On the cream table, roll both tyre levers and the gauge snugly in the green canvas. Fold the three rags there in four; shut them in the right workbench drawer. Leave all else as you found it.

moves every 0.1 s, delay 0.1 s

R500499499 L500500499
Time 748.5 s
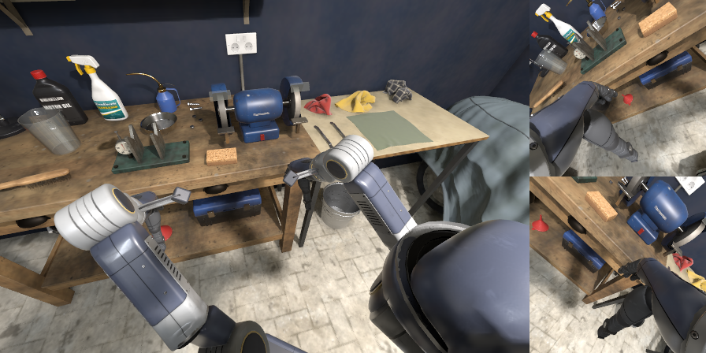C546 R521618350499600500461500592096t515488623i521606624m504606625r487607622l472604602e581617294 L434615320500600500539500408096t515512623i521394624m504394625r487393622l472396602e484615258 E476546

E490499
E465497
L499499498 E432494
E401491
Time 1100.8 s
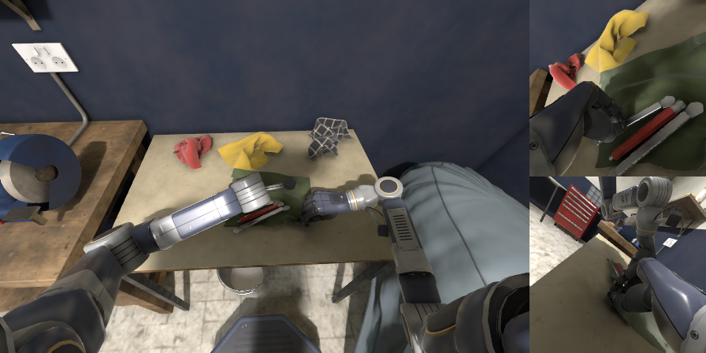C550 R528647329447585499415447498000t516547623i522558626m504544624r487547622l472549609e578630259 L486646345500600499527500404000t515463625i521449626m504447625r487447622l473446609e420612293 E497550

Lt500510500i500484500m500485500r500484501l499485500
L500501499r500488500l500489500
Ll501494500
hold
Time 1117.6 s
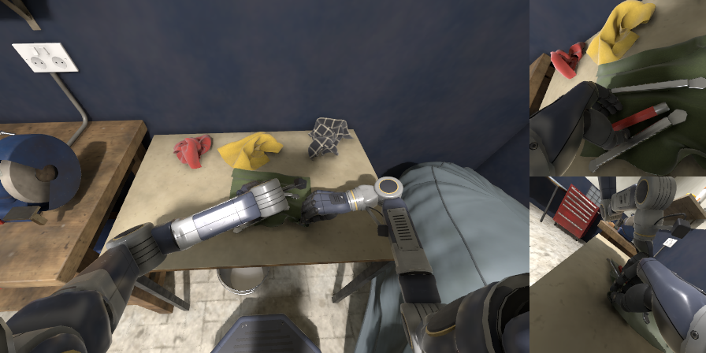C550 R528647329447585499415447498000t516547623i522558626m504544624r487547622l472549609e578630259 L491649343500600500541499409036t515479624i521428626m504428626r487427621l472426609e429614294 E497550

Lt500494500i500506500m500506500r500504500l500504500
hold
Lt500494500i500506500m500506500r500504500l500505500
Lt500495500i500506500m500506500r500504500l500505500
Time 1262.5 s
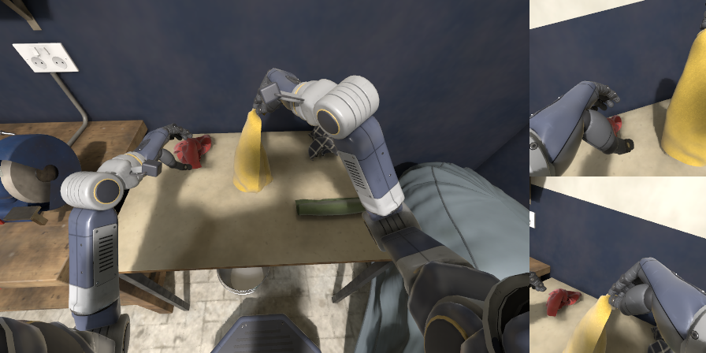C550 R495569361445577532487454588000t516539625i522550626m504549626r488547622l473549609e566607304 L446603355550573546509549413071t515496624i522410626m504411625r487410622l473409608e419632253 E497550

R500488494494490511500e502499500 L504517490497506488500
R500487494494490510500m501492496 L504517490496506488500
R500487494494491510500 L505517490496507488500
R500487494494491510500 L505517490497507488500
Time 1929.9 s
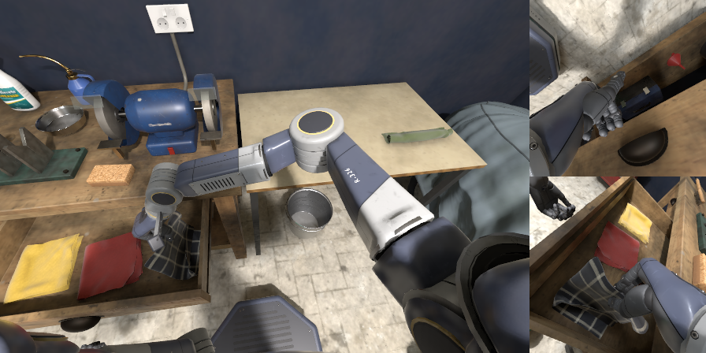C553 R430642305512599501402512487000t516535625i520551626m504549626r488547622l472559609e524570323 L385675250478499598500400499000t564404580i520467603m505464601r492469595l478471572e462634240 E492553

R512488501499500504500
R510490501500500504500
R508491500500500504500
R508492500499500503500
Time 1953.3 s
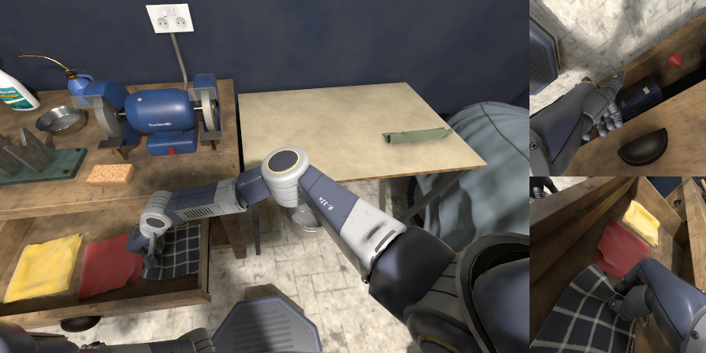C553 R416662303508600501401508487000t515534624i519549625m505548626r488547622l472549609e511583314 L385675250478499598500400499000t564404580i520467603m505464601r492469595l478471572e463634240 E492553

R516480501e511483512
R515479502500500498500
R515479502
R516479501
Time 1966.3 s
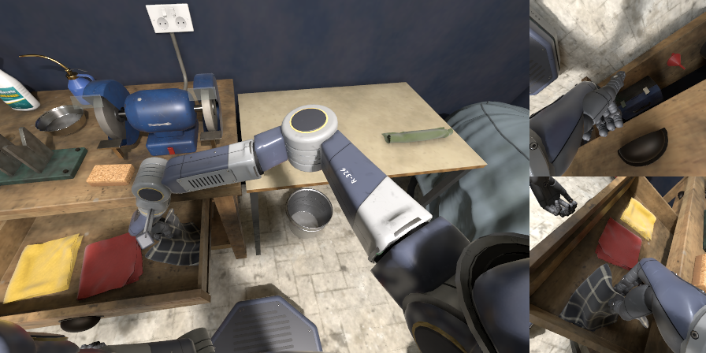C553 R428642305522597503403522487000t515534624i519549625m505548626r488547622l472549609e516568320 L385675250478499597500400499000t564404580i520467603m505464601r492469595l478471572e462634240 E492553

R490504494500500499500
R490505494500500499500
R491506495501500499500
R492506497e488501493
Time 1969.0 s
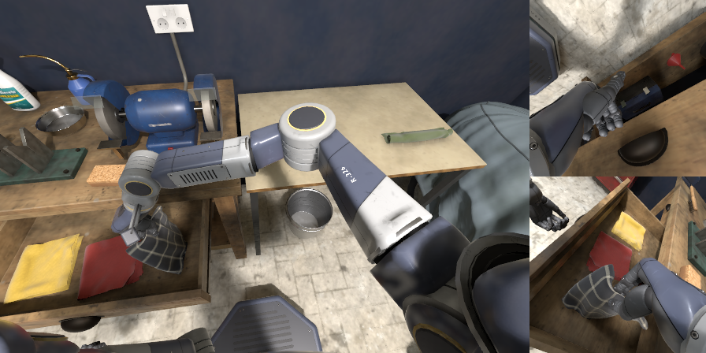C553 R422631305510599501402510486000t515534624i519549625m505548626r488547622l472549609e517566321 L385675250478499598500400499000t564404580i520467603m505464601r492469595l478471572e462634240 E492553

R498478502499500506500 Le500501500
R497479501499500506500
R490485500499500505500
R483494498500500505500
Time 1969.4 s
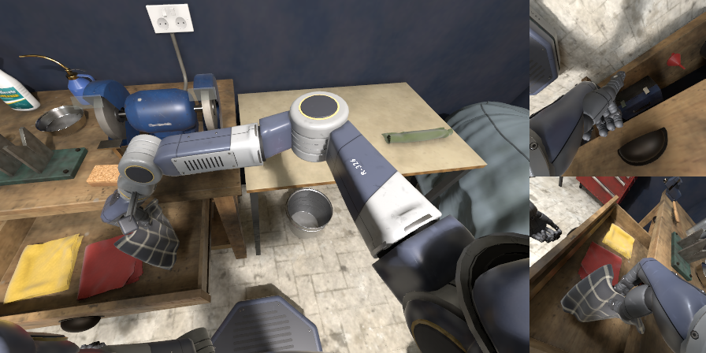C553 R419624306503600500401503486000t515534624i519549625m505548626r488547622l472549609e519563322 L385675250478499598500400499000t564404580i520467603m505464601r492469595l478471572e462634240 E492553

R479496497500500505500
R479497497499500504500
R479496496499500505500
R480496497500500505500
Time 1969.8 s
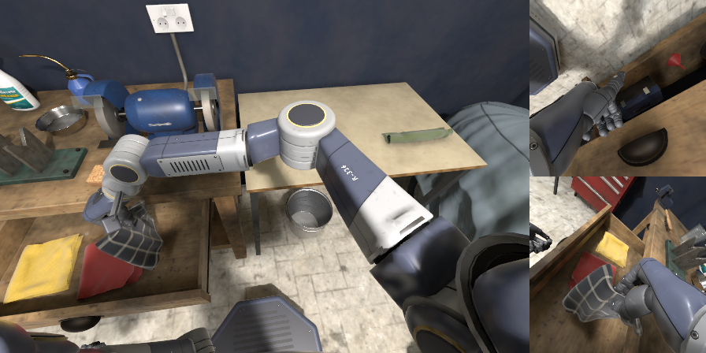C553 R409623305496600499401496486000t515534624i519549625m505548626r488547622l472549609e513566319 L385675250478499597500400499000t564404580i520467603m505464601r492469595l478471572e463634240 E492553

R480497497500500505500
R479497497499500505500
R479498497499500505500
R479499496500500504500e485504489
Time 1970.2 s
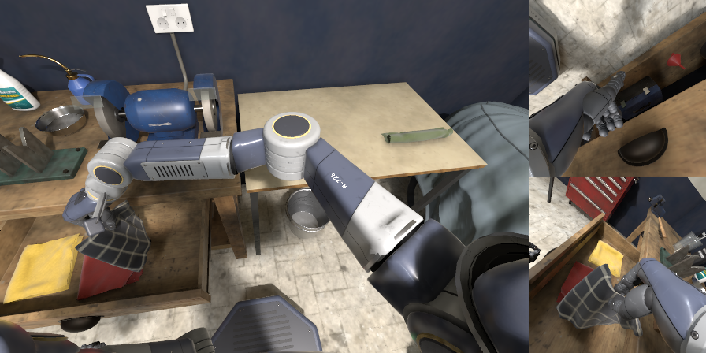C553 R399622304489599498402489486000t515534624i519549625m505548626r488547622l472549609e507569315 L385675250478499597500400499000t564404580i520467603m505464601r492469595l478471572e463634240 E492553

R480500496500500504500e484502489
R479499496500500505500
R479500497500500505500
R479499497499500504500
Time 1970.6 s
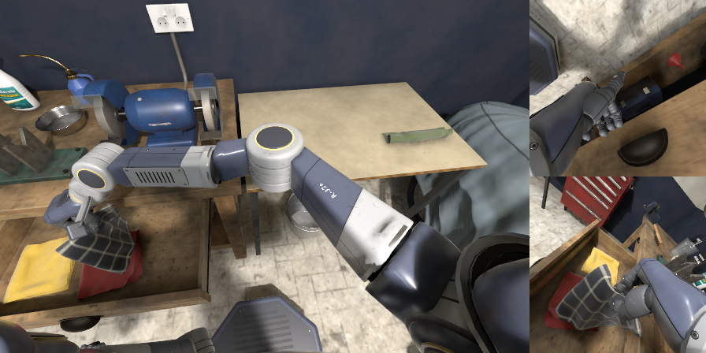C553 R388622303482598497403482486000t515534624i519549625m505548626r488547622l472549609e500571310 L385674250478499597500400499000t564404580i520467603m505464601r492469595l478471572e463634240 E492553

R480500496499500504500
R481500496500500504500
R485501497500500504500
R490501498
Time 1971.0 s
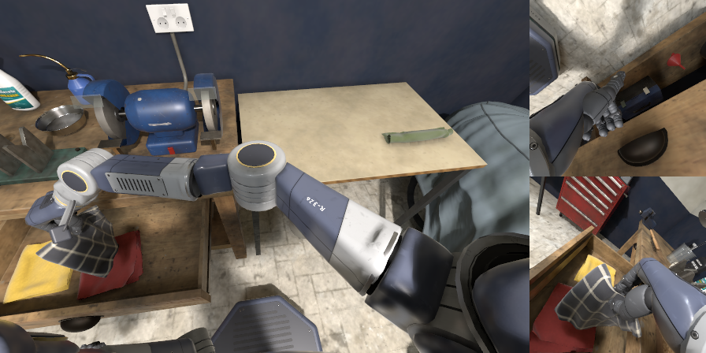C553 R380623302478597497404477486000t515534624i519549625m505548626r488547622l472549609e493574303 L385674250478499597500400499000t564404580i520467603m505464601r492469595l478471572e463634240 E492553

R493502498500500502500
R494502498500500502500
R494502498500501502500
R494502498500501502500
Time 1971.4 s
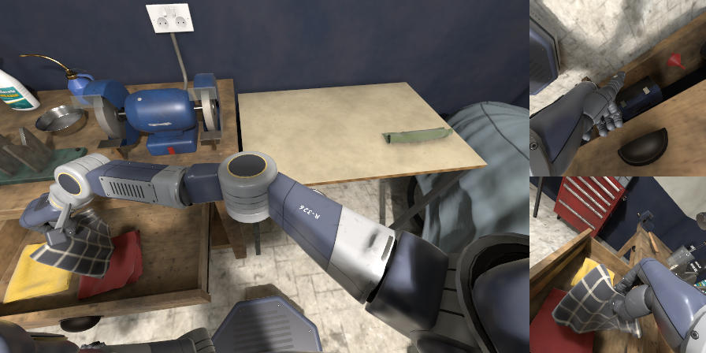C553 R377624301476597496404475487000t515534624i519549625m505548626r488547622l472549609e491575299 L385674250478499597500400499000t564404580i520467603m505464601r492469595l478471572e463634240 E492553

R497501498
hold
hold
hold
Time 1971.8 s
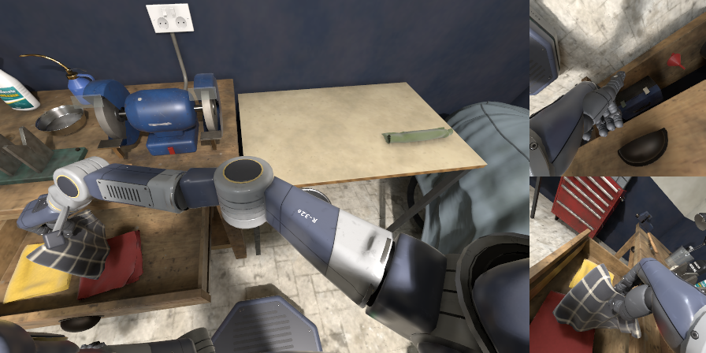C553 R376624301475597496404474487000t515534624i519549625m505548626r488547622l472549609e490575298 L385674250478499598500400499000t564404580i520467603m505464601r492469595l478471572e463634240 E492553

hold
R501499499
hold
hold
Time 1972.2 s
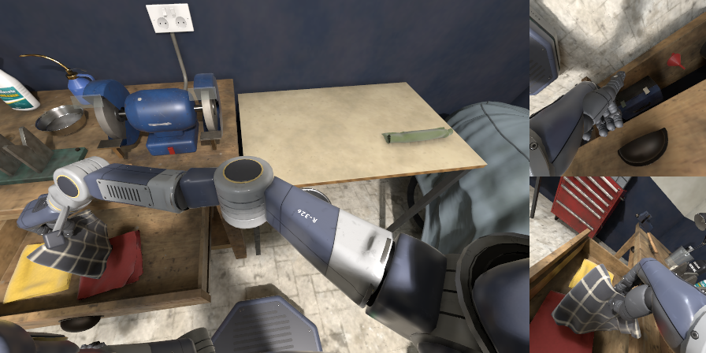C553 R376624301475597496404474487000t515534624i519549625m505548626r488547622l472549609e490575298 L385674250478499598500400499000t564404580i520467603m505464601r492469595l478471572e463634240 E492553

hold
hold
hold
hold
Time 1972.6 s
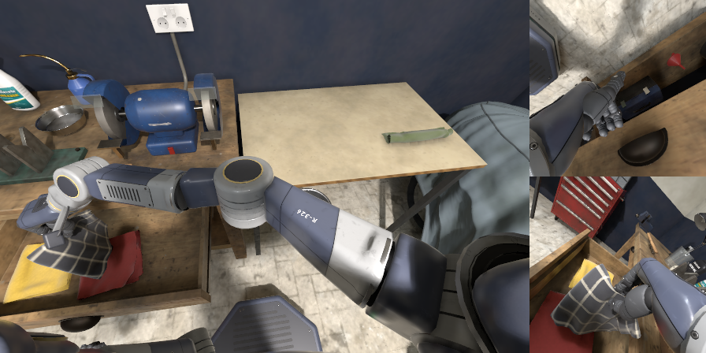C553 R376624301475597496404474487000t515534624i519549625m505548626r488547622l472549609e490575298 L385674250478499598500400499000t564404580i520467603m505464601r492469595l478471572e463634240 E492553

hold
hold
hold
R502505499500499503500
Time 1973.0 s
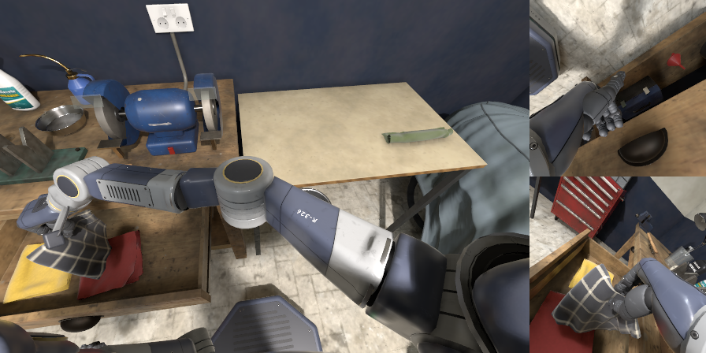C553 R375624301474597497404474487000t515534624i519549625m505548626r488547622l472549609e490575298 L385674250478499598500400499000t564404580i520467603m505464601r492469595l478471572e463634240 E492553

R502511499500499505500
R503514499499500506500
R503512499499500506500
R507510500500500505500
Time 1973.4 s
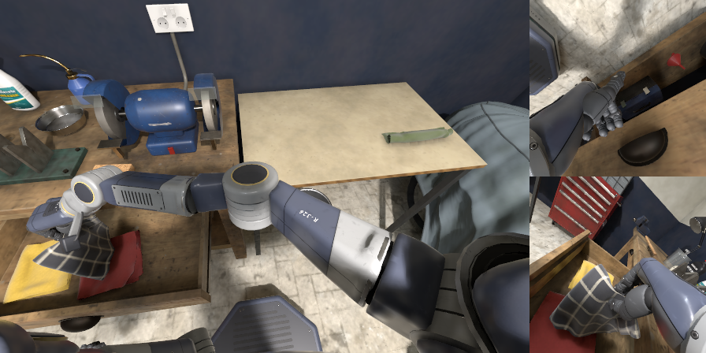C553 R376630301467594495407467487000t515534624i519549625m505548626r488547622l472549609e493582300 L385674250478499598500400499000t564404580i520467603m505464601r492469595l478471572e463634240 E492553

R510507501500500504500e513508510
R512506501499500503500e514507511
R512506501499500503500e514510509
R512506500499500503500e514510508
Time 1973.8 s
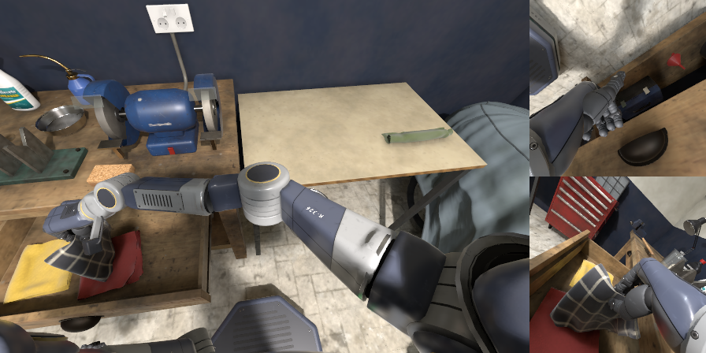C553 R380633302462592495409462487000t515534624i519549625m505548626r488547622l472549609e499586304 L385675250478499598500400499000t564404580i520467603m505464601r492469595l478471572e463634240 E492553

R512505501500500503500
R514505501
R515504501
R515503501
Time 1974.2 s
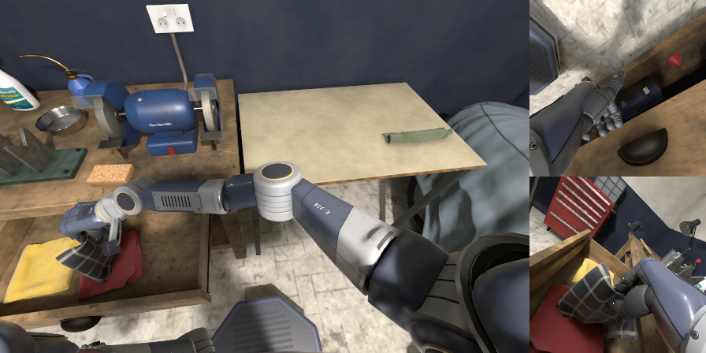C553 R386636303460591495410459487000t515534624i519549625m505548626r488547622l472549609e506589308 L385675250478499598500400499000t564404580i520467603m505464601r492469595l478471572e463634240 E492553

R515503501
R515503501
R515503501
R516504501e513501508
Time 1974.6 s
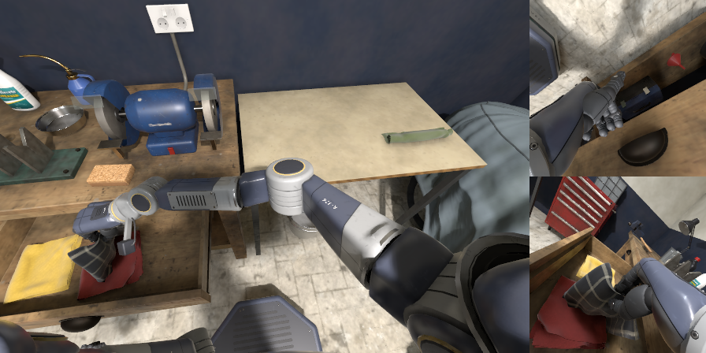C553 R391637303460591495410459487000t515534624i519549625m505548626r488547622l472549609e512590311 L385675250478499598500400499000t564404580i520467603m505464601r492469595l478471572e463634240 E492553

R516503501e513500508
R515503502e513502506
R515504501500499499500e512501505
R515504501
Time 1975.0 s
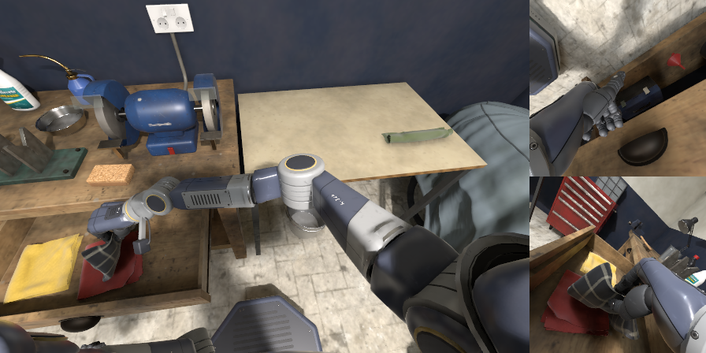C553 R398639304460592495409460487000t515534624i519549625m505548626r488547622l472549609e518591314 L385675250478499598500400499000t564404580i520467603m505464601r492469595l478471572e462634240 E492553

R515503501500500499500
R516503501500500498500
R516503501
R516503501500500499500
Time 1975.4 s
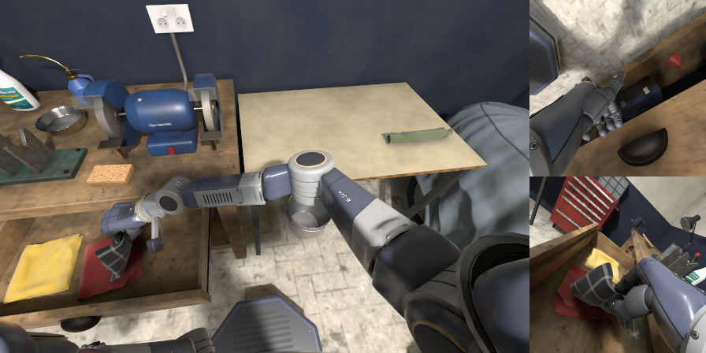C553 R404641305462592495409461487000t515534624i519549625m505548626r488547622l472549609e523591317 L385675250478499598500400499000t564404580i520467603m505464601r492469595l478471572e462634240 E492553

R515504501500500499500
R514504501500500498500
R513505500
R512505500501500498500e508497504
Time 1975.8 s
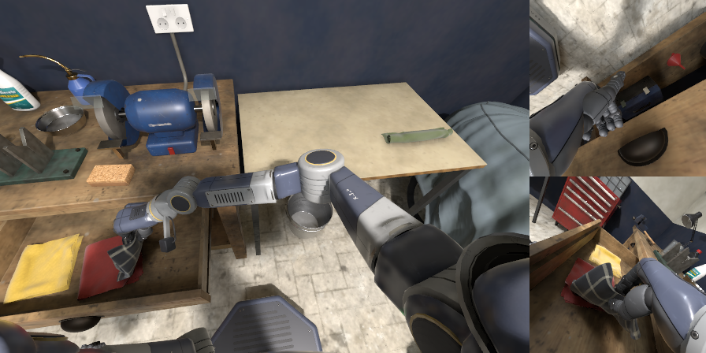C553 R411644305464593495408464487000t515534624i519549625m505548626r488547622l472549609e528591318 L385675250478499598500400499000t564404580i520467603m505464601r492469595l478471572e462634240 E492553

R513506501e508497504
R513505501501500498500
R513505501
R512505501500500498500
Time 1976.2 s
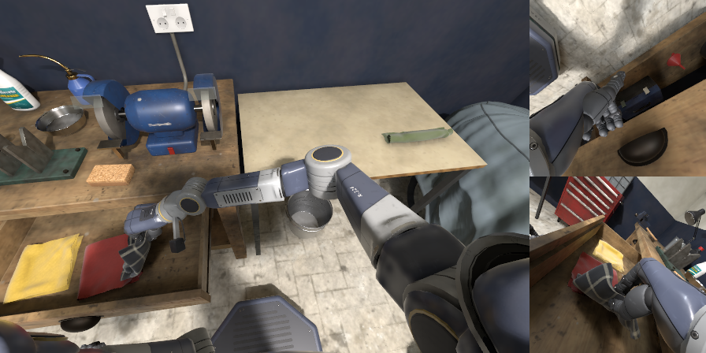C553 R416646306466594496407466487000t515534624i519549625m505548626r488547622l472549609e532590319 L385675250478499598500400499000t564404580i520467603m505464601r492469595l478471572e462634240 E492553

R511505500
R507503499
R504501499
hold
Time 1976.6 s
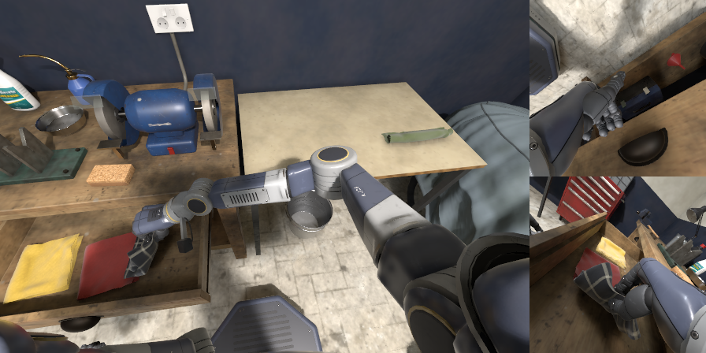C553 R418647306467594496407467487000t515534624i519549625m505548626r488547622l472549609e534591320 L385675250478499598500400499000t564404580i520467603m505464601r492469595l478471572e462634240 E492553

hold
hold
hold
hold
R502500500500499500500
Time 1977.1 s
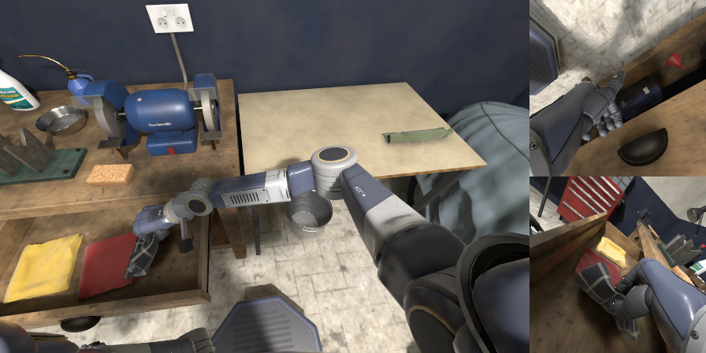C553 R418647306467594495407467487000t515534624i519549625m505548626r488547622l472549609e534591320 L385675250478499598500400499000t564404580i520467603m505464601r492469595l478471572e462634240 E492553

R503502500500498500500
R504503500500497501500
R505503500500496501500
R506504500500496501500e504508497
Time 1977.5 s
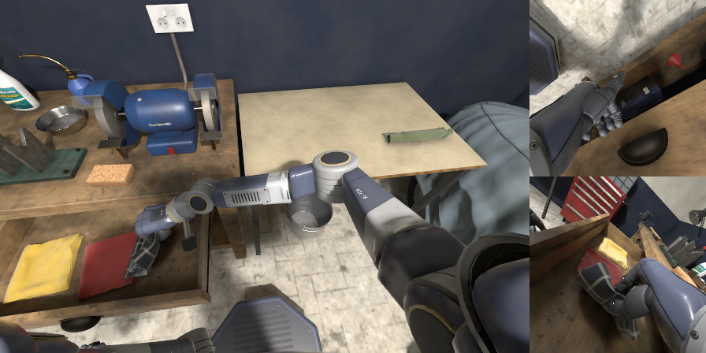C553 R420649306467594494408466482000t515534624i519549625m505548626r488547622l472549609e536595318 L385675250478499598500400499000t564404580i520467603m505464601r492469595l478471572e462634240 E492553

R505503500500497501500
R505504500500497501500
R505503500500496501500
R505503500500496501500
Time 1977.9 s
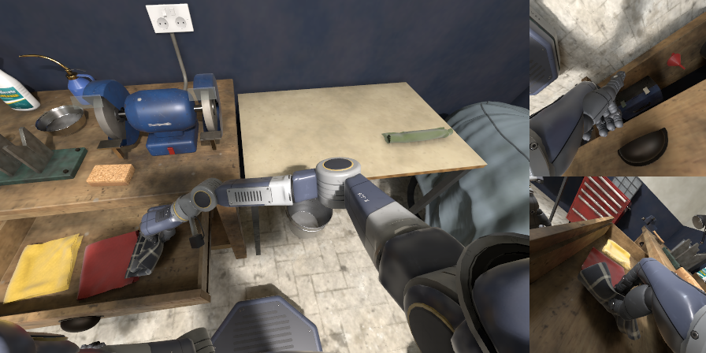C553 R421651307466594492409465478000t515534624i519549625m505548626r488547622l472549609e538598317 L385675250478499598500400499000t564404580i520467603m505464601r492469595l478471572e462634240 E492553

R505504499499497500500
R505504499499497500500
R505503500500496501500
R505503500500496501500
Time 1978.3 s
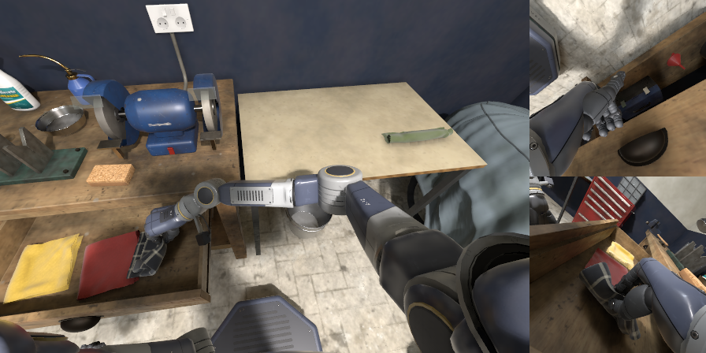C553 R423652307466593490411464473000t515534624i519549625m505548626r488547622l472549609e539601315 L385675250478499598500400499000t564404580i520467603m505464601r492469595l478471572e462634240 E492553

R505503500500497501500
R505503500500497501500
R504503500500496501500
R504504499500496500500
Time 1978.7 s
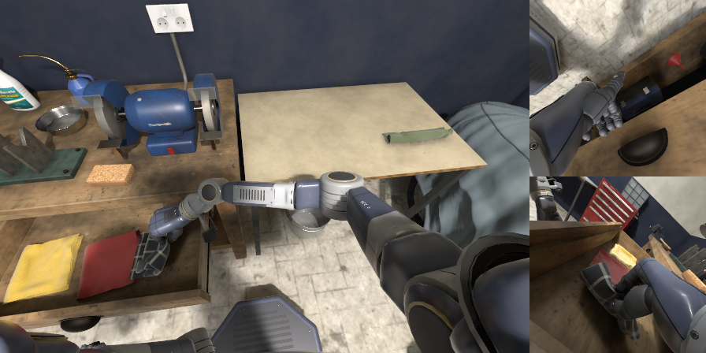C553 R425654307465593488413463468000t515534624i519549625m505548626r488547622l472549609e539604313 L385675250478499598500400499000t564404580i520467603m505464601r492469595l478471572e462634240 E492553

R503505499500497498500
R502504499501497498500
R502504499501496498500
R503504499501496498500
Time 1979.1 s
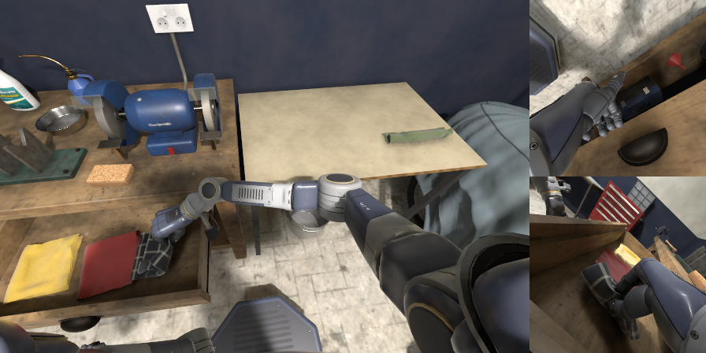C553 R426657307469594487414466463000t515534624i519549625m505548626r488547622l472549609e538604313 L385675250478499598500400499000t564404580i520467603m505464601r492469595l478471572e462634240 E492553

R503504500501497498500
R503504499501497498500
R502504499501496498500
R502505499501496498500
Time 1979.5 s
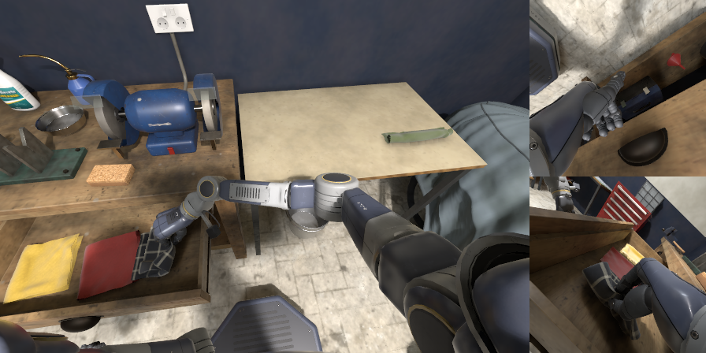C553 R427659307473595486415469458000t515534624i519549625m505548626r488547622l472549609e536604313 L385675250478499597500400499000t564404580i520467603m505464601r492469595l478471572e462634240 E492553

R503504499501497498500
R503504499501497498500
R501504499501498498500
R500504499501498498500
